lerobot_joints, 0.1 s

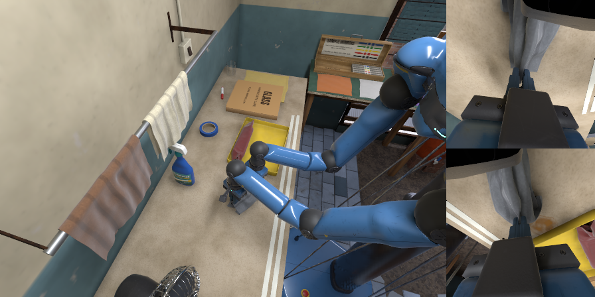R joints -15 11 99 0 -110 -45, 482 -110 907, 0 0 -100, 86 -51 0, 3. L joints -24 27 75 0 -102 -96, 550 5 907, 0 0 -100, -86 51 0, 11. Torso joints 742. Base. Camera 456 525 1845, 18 -64 -75, -97 -25 -1
{"right_j1.pos": -14.6, "right_j2.pos": 10.7, "right_j3.pos": 99.4, "right_j4.pos": 0.1, "right_j5.pos": -110.0, "right_j6.pos": -44.7, "right_grip.pos": 3, "left_j1.pos": -24.2, "left_j2.pos": 26.9, "left_j3.pos": 75.4, "left_j4.pos": -0.2, "left_j5.pos": -102.3, "left_j6.pos": -96.4, "left_grip.pos": 11, "t1.pos": 741.8, "forward.pos": 0.0, "left.pos": 0.0, "turn_left.pos": 0.0}

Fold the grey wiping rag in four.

{"right_j1.pos": -14.6, "right_j2.pos": 10.8, "right_j3.pos": 99.3, "right_j4.pos": 0.2, "right_j5.pos": -110.1, "right_j6.pos": -44.8, "right_grip.pos": 36, "left_j1.pos": -24.2, "left_j2.pos": 27.0, "left_j3.pos": 75.7, "left_j4.pos": -0.2, "left_j5.pos": -102.7, "left_j6.pos": -95.9, "left_grip.pos": 6, "t1.pos": 741.8, "forward.pos": 0.0, "left.pos": 0.0, "turn_left.pos": 0.0}
